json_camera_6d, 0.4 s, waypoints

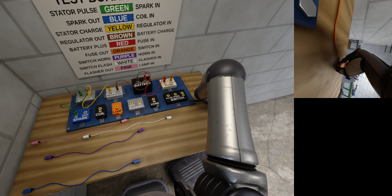R 415 71 717, 44 84 31, 72 -54 43, 2, tips 12 29 105, 13 51 105, 6 36 61, -8 34 54. Base. Head -14 52. Camera 618, 0 -62 -78
{"arm": {"position": [0.415, 0.071, 0.717], "rotation": [-0.530, -0.035, 0.847, 0.722, -0.543, 0.429], "gripper": 0.002, "thumb": [0.012, 0.029, 0.105], "index": [0.013, 0.051, 0.105], "middle": [0.006, 0.036, 0.061], "ring": [-0.008, 0.034, 0.054]}, "base": [0.000, 0.000, 0.000], "head": [-0.248, 0.899]}

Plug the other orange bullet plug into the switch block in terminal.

{"arm": {"position": [0.415, 0.061, 0.703], "rotation": [-0.530, -0.035, 0.847, 0.722, -0.543, 0.430], "gripper": 0.001, "thumb": [0.013, 0.035, 0.103], "index": [0.014, 0.046, 0.104], "middle": [0.006, 0.036, 0.057], "ring": [-0.008, 0.034, 0.051]}, "base": [0.000, 0.000, 0.000], "head": [-0.248, 0.899]}
